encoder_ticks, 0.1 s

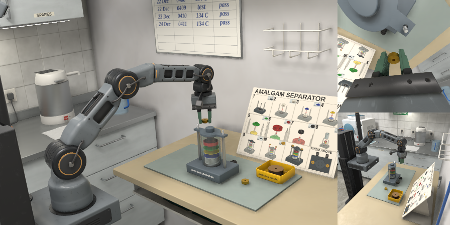R joints 11 42 59 0 79 -55, 622 -114 198, 1 0 -100, -69 72 0, 26. Torso joints 536. Base. Camera -456 -1121 690, 63 72 -29, 73 -68 -9
2178,2521,2717,2049,2951,1422,26,536,0,0,2048

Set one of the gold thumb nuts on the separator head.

2192,2464,2766,2051,2959,1112,15,536,0,0,2048
